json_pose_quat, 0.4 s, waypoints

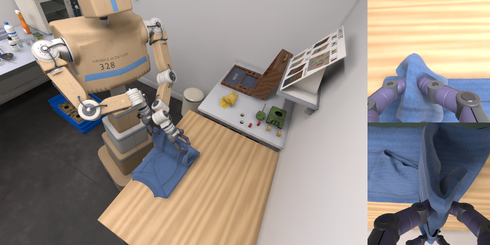R 405 26 935, 55 17 -82, -29 96 0, 2, tips 0 3 143, 0 22 144. L 592 77 933, 71 21 -67, 29 -96 0, 1, tips 0 -7 142, 0 -24 145. Base. Camera 941 -361 1795, -44 49 -75, 66 75 10
{"right": {"position": [0.405, 0.026, 0.935], "rotation": [0.296, -0.139, 0.944, 0.045], "gripper": 0.002, "thumb": [0.000, 0.003, 0.143], "index": [0.000, 0.022, 0.144]}, "left": {"position": [0.592, 0.077, 0.933], "rotation": [0.060, -0.904, -0.133, -0.401], "gripper": 0.001, "thumb": [0.000, -0.007, 0.142], "index": [0.000, -0.024, 0.145]}, "base": [0.000, 0.000, 0.000]}

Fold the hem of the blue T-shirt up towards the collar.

{"right": {"position": [0.405, 0.026, 0.924], "rotation": [0.297, -0.139, 0.943, 0.045], "gripper": 0.000, "thumb": [0.000, 0.027, 0.125], "index": [0.000, -0.019, 0.122]}, "left": {"position": [0.592, 0.078, 0.922], "rotation": [0.059, -0.904, -0.132, -0.402], "gripper": 0.000, "thumb": [0.000, -0.029, 0.124], "index": [0.000, 0.017, 0.123]}}
